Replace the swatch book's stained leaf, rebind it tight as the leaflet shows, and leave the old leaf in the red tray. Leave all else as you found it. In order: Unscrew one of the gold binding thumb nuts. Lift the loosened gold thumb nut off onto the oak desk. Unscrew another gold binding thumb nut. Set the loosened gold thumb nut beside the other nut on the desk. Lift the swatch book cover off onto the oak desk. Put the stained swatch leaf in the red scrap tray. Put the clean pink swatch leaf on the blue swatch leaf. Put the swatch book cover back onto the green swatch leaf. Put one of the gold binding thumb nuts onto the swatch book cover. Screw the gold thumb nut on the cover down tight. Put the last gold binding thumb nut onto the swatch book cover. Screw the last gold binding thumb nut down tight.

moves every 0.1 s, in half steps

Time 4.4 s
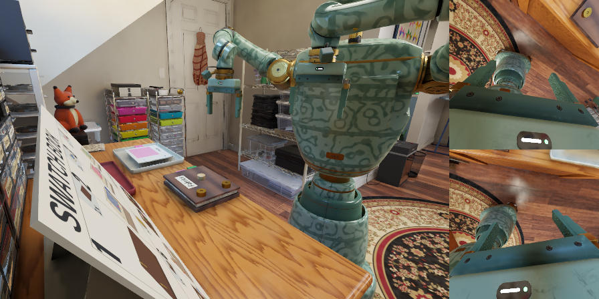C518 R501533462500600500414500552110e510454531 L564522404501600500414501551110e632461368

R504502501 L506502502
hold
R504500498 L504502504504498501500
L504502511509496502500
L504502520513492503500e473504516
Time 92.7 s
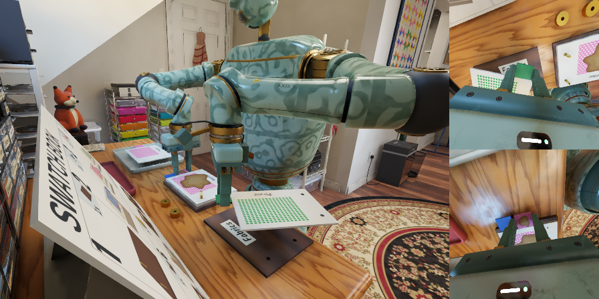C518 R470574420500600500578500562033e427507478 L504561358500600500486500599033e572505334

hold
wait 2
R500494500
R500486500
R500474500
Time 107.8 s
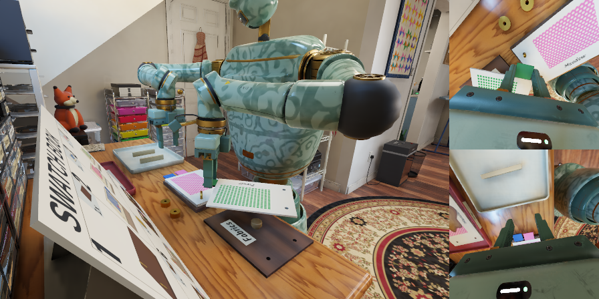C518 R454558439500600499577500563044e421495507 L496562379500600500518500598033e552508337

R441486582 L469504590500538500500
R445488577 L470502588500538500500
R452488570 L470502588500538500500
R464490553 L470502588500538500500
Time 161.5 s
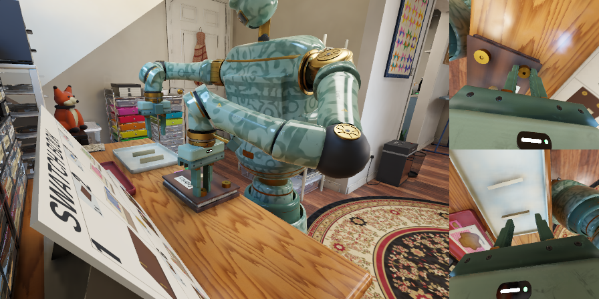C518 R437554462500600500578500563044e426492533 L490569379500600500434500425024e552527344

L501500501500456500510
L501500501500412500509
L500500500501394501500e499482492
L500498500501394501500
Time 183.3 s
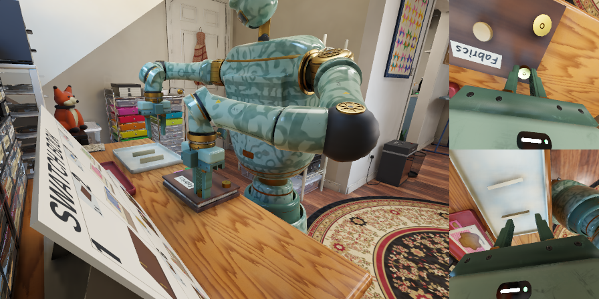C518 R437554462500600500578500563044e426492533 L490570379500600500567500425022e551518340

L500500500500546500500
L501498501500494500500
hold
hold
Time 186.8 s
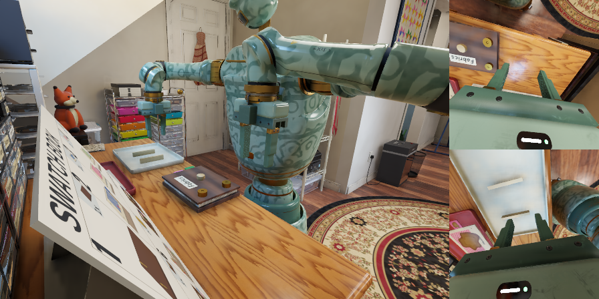C518 R437554462500600500578500563044e426492533 L521543369500600500563500422060e583498333

done
